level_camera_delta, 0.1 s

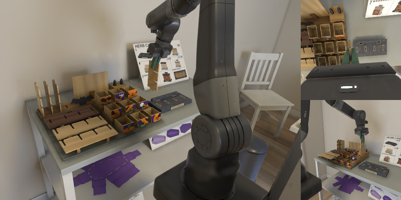R 39 307 975, -22 94 27, 79 0 62, 4. Base. Camera 547, 3 45 89, 100 -7 0

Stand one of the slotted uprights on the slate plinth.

R547509527500500500496 B500500500
